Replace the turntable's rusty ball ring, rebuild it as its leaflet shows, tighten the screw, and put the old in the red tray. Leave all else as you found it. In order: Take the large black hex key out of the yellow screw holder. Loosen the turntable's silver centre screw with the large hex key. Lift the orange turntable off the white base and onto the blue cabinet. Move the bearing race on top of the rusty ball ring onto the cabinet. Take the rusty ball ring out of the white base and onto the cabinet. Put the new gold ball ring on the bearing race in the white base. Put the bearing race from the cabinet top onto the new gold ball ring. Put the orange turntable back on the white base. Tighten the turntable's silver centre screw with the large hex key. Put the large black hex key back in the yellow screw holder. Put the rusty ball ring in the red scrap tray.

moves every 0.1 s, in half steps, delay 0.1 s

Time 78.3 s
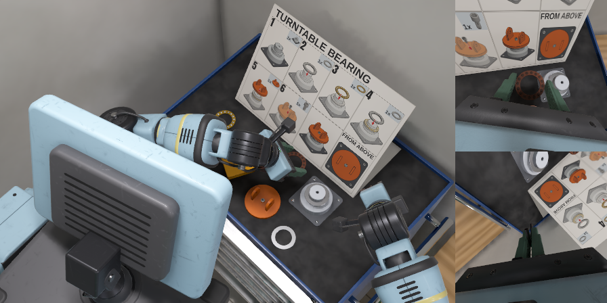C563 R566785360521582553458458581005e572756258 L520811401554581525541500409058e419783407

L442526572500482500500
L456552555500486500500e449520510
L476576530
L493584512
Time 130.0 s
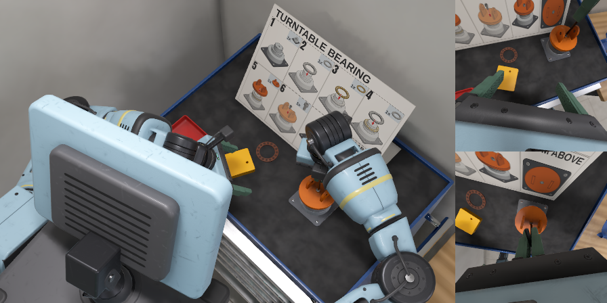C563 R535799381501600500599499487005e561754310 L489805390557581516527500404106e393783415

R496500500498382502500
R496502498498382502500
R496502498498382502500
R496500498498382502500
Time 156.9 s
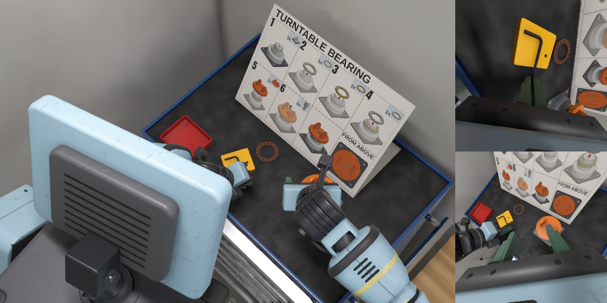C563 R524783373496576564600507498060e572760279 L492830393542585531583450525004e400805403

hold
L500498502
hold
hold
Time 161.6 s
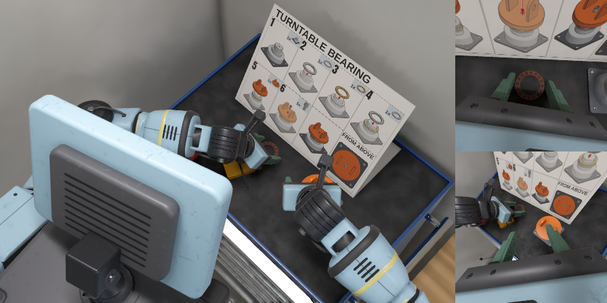C563 R524783373496576564600507498060e572760279 L507831417549581531554500416058e404784412

hold
hold
L500500500500500500492
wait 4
L500480500
L496460500
L482444503500494502500
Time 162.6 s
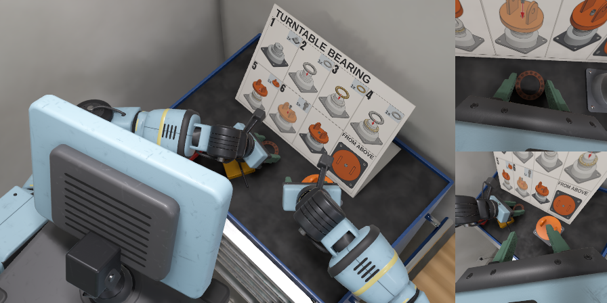C563 R524783373496576564600507498060e572760279 L507827417549581531554500416058e404783413

L463446507498486504500
L437458513496476504500
L412480517496466504500
L398494518498460504500
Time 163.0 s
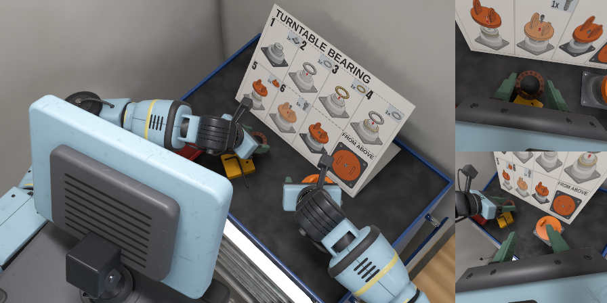C563 R524783373496576564600507498060e572760279 L494819419541583537567499426058e396779416

L396500518498460504500
L396502518498460502500e437496505
L396502520500458502500
L396502520502458500500
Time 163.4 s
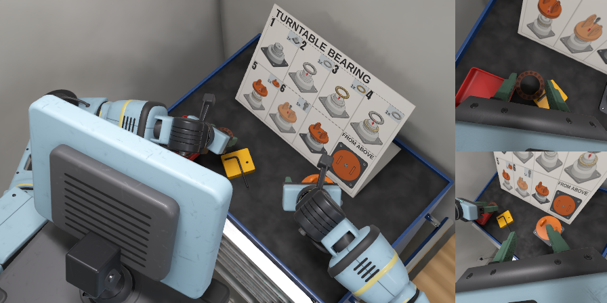C563 R524783373496576564600507498060e572760279 L475818423530584546584500446058e386779417

L400502518504460500500
L415502516504466498500
L433502511504474498500
L459506507504484500500
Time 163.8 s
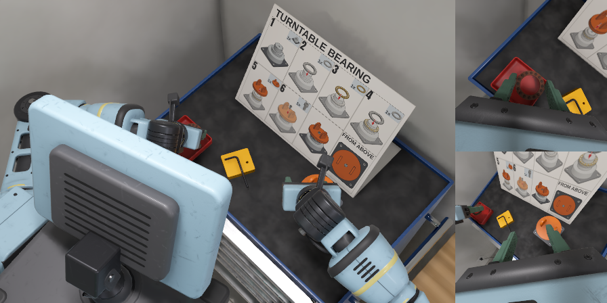C563 R524783373496576564600507498060e572760279 L455818426517582554595500470058e373779416

L484510503502492500500
L496510502
L500506500
L500502500
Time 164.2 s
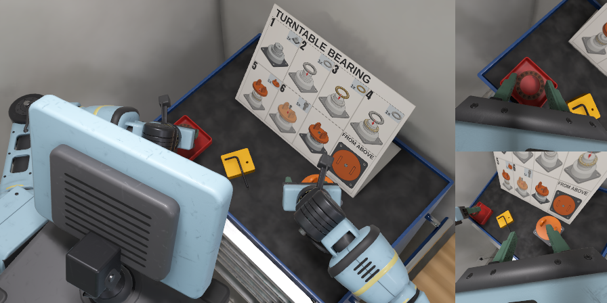C563 R524783373496576564600507498060e572760279 L451820427514581556597500475058e369780415

hold
hold
L504516504
L505530508
L506540506
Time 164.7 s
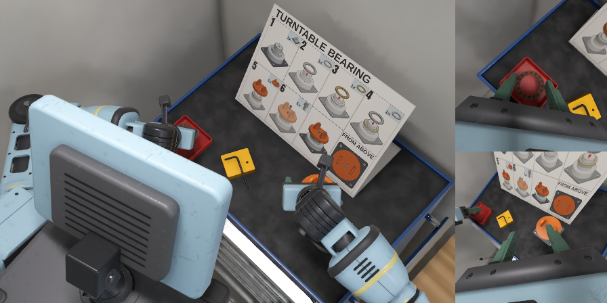C563 R524783373496576564600507498060e572760279 L452821427514581556597500475058e369781415

L504540502500502500500e500510496
L500534500
L500524500
hold
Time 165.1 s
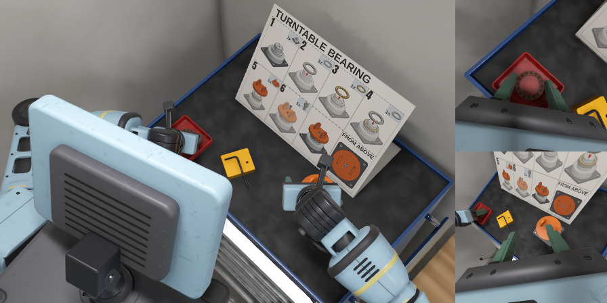C563 R524783373496576565600507498060e572760279 L452829428515581556597500474058e369783414

L500506500
hold
hold
L500500500500500500500
hold
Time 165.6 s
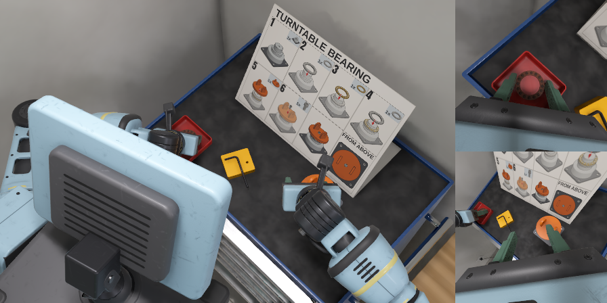C563 R524783373496576564600507498060e572760279 L452830428515581556597500475058e369784414

hold
hold
L500500500
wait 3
L500500500500500500514
L500500500500500500507
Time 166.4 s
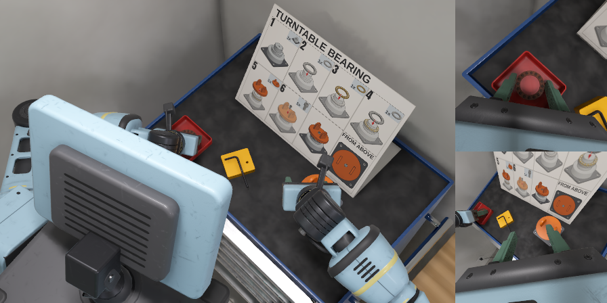C563 R524783373496576564600507498060e572760279 L452830428515581556597500475058e369784414

hold
hold
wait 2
L500486500
L500468500498500500500
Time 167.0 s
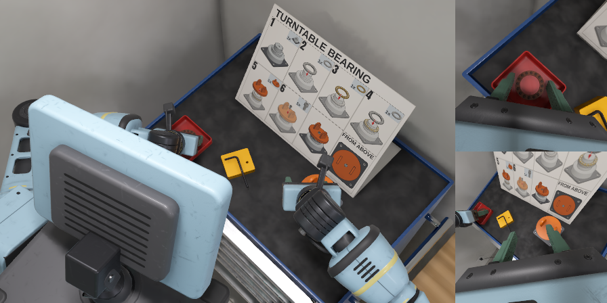C563 R524783373496576564600507498060e572760279 L452830428515581556597500475065e369784414

L502444500
L504428496
L513420491
L519428487
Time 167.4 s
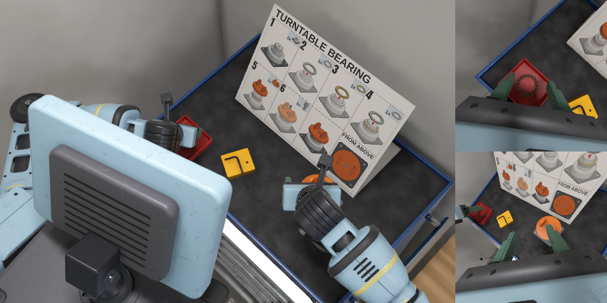C563 R524783373496576564600507498060e572760279 L453817428515582556597500475065e370780416

L519444487
L513462491
L506480496
hold
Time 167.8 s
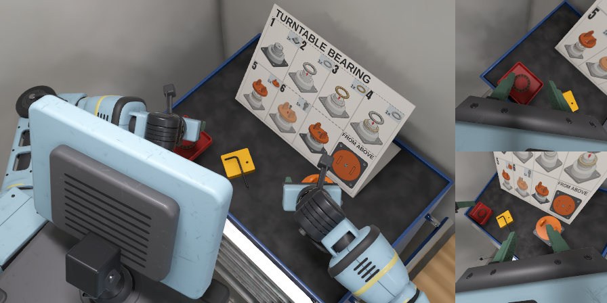C563 R524783373496576564600507498060e572760279 L456806425515582556597500475065e376775417

hold
hold
hold
hold
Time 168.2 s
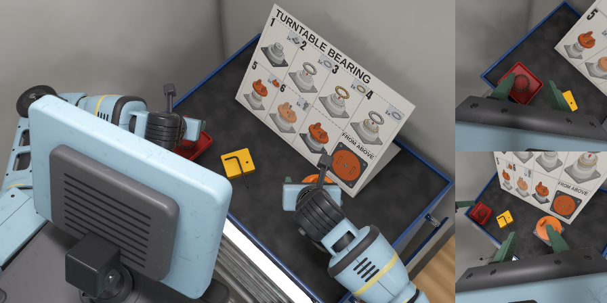C563 R524783373496576564600507498060e572760279 L456806425515582556597500475065e376775417

hold
hold
hold
hold
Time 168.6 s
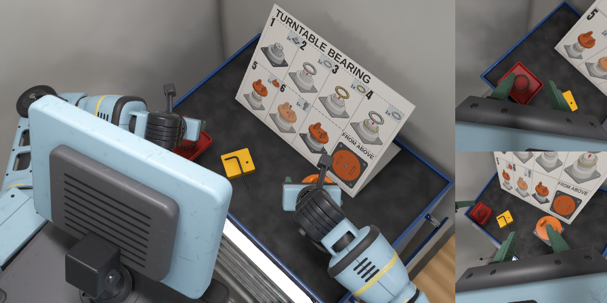C563 R524783373496576564600507498060e572760279 L456806425515582556597500475065e376775417

done
